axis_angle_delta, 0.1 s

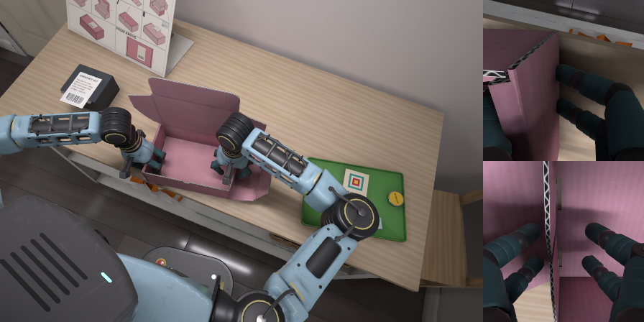R 430 -117 50, -1 0 -100, -3 100 0, 40, tips 19 -28 131, 19 28 131, -19 27 131, -19 -28 131. L 393 126 20, 0 -14 -99, -2 99 -14, 2, tips 19 -1 125, 19 -20 129, -19 -20 129, -19 -2 125. Base. Camera 123 -167 862, 38 3 -92, 22 -97 6

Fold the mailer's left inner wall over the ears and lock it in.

right position: 0.1 -0.3 3.8; rotation: 1.00 0.00 0.00 4.6; gripper: 4.0; thumb: 0.0 -0.1 0.0; index: 0.0 0.1 0.0; middle: 0.0 0.1 0.0; ring: 0.0 0.0 0.0
left position: 0.0 0.0 0.0; rotation: -0.90 -0.43 -0.01 0.3; gripper: 0.0; thumb: 0.0 -1.3 -0.8; index: 0.0 3.2 -1.9; middle: 0.0 3.2 -1.9; ring: 0.0 -2.3 -1.7
base: 0.0 0.0 0.0
